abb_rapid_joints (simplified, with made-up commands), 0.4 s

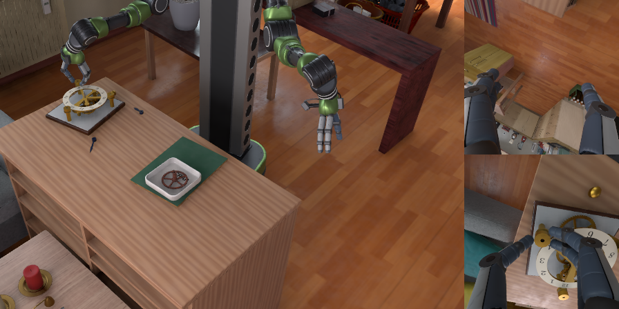R joints 12 1 94 -36 -79 -114, 479 -365 883, -1 1 -100, -24 97 1, 24, tips 0 -21 144, 12 20 146, -12 21 146. L joints 41 35 74 -29 -110 -44, 531 685 1057, 33 34 -88, -94 6 -33, 126, tips 0 75 145, 12 -74 147, -12 -74 147. Torso joints 746. Base. Camera 1761 930 2073, -67 -32 -67, -46 89 4
T_ROB_R: MoveAbsJ [11.7,1.1,94.2,-35.6,-78.5,-113.7], v10, fine, tool0;
T_ROB_R: g_MoveTo 24.4;
T_ROB_R: Set_thumb [0.0,-21.2,144.0];
T_ROB_R: Set_index [11.5,19.7,146.0];
T_ROB_R: Set_middle [-11.5,20.7,145.7];
T_ROB_L: MoveAbsJ [41.0,35.2,73.6,-29.1,-110.2,-43.8], v10, fine, tool0;
T_ROB_L: g_MoveTo 126.1;
T_ROB_L: Set_thumb [0.0,75.2,145.4];
T_ROB_L: Set_index [11.5,-74.1,146.5];
T_ROB_L: Set_middle [-11.5,-74.1,146.5];
Set_torso [746.5];
Set_base [0.0,0.0,0.0];

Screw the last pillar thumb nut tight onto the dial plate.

T_ROB_R: MoveAbsJ [17.9,-4.2,99.8,-9.4,-56.6,-165.1], v300, fine, tool0;
T_ROB_R: g_MoveTo 20.1;
T_ROB_R: Set_thumb [0.0,-20.0,145.9];
T_ROB_R: Set_index [11.5,16.1,146.9];
T_ROB_R: Set_middle [-11.5,18.1,146.7];
T_ROB_L: MoveAbsJ [40.9,35.2,73.4,-29.1,-110.1,-43.7], v10, fine, tool0;
Set_base [0.1,-0.1,0.0];
